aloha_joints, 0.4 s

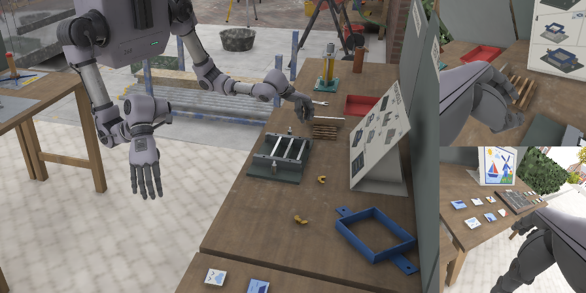R joints 12 -1 116 -24 -91 36, 499 -330 212, 14 2 -99, 73 -68 9, 96, tips 15 -12 123, 26 105 124, 5 106 125, -16 106 122, -40 102 103. L joints 2 22 96 -12 -71 88, 500 485 97, 36 -8 -93, -26 -97 -2, 24, tips 15 -27 124, 22 -66 125, 5 -66 125, -12 -66 122, -32 -67 109. Torso joints 577. Base. Camera 1292 -936 890, -58 64 -50, 75 66 -3
[0.038, 0.383, 1.675, -0.218, -1.245, 1.538, 0.25, 0.015, -0.027, 0.124, 0.022, -0.066, 0.125, 0.005, -0.066, 0.125, -0.012, -0.066, 0.122, -0.032, -0.067, 0.109, 0.204, -0.026, 2.033, -0.422, -1.588, 0.628, 1.00, 0.015, -0.012, 0.123, 0.026, 0.105, 0.124, 0.005, 0.106, 0.125, -0.016, 0.106, 0.122, -0.040, 0.102, 0.103, 0.577, 0.000, 0.000, 0.000]

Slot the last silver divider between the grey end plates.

[0.155, 0.427, 1.484, -0.256, -1.337, 1.759, 0.26, 0.015, -0.027, 0.124, 0.022, -0.065, 0.125, 0.005, -0.067, 0.125, -0.012, -0.066, 0.122, -0.032, -0.066, 0.109, 0.204, -0.026, 2.033, -0.422, -1.588, 0.627, 1.00, 0.015, -0.012, 0.123, 0.026, 0.105, 0.124, 0.005, 0.106, 0.125, -0.016, 0.106, 0.122, -0.040, 0.102, 0.103, 0.577, 0.000, 0.000, 0.000]
